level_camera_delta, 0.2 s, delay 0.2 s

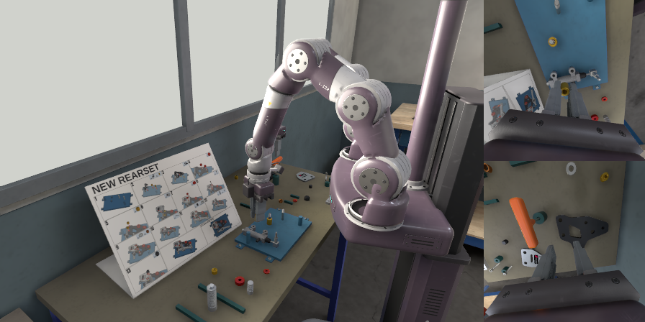R 137 504 1285, 0 100 0, -83 0 56, 36. L 50 532 823, 0 100 -1, 50 -1 -86, 17. Base. Camera 623, 0 39 92, 100 0 0

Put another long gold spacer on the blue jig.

R500500500 L575501575501500499483 B500500500
